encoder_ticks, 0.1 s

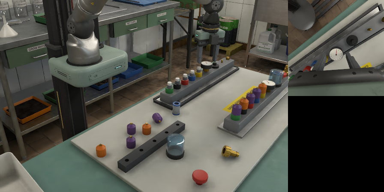R joints -6 37 33 93 -23 57 -104, 524 266 112, 0 0 -100, 50 87 0, 60. Torso joints 530. Camera 1079 -722 542, -59 65 -48, 74 68 0
1983,2472,2423,3106,1783,2695,867,60,530

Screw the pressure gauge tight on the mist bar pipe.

1980,2483,2417,3113,1776,2677,873,60,530
